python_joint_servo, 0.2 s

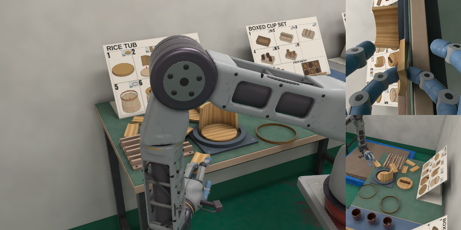R joints -3 64 116 -64 90 -1, 638 -209 12, -40 -92 0, 0 1 -100, 63, tips 18 -39 147, 18 39 147, -18 10 146, -18 -10 146. Torso joints 360. Camera 723 543 562, -1 -90 -44, -100 4 -5
arm.servo_j([-0.048, 1.120, 2.018, -1.109, 1.569, -0.010])
arm.gripper.move(0.063)
arm.move_thumb(0.018, -0.039, 0.147)
arm.move_index(0.018, 0.039, 0.147)
arm.move_middle(-0.018, 0.010, 0.146)
arm.move_ring(-0.018, -0.010, 0.146)
torso.move(0.360)

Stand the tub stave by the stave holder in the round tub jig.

arm.servo_j([-0.030, 1.060, 2.038, -1.086, 1.574, 0.010])
arm.gripper.move(0.062)
arm.move_thumb(0.018, -0.040, 0.147)
arm.move_index(0.018, 0.040, 0.146)
arm.move_middle(-0.018, -0.004, 0.140)
arm.move_ring(-0.018, 0.006, 0.140)
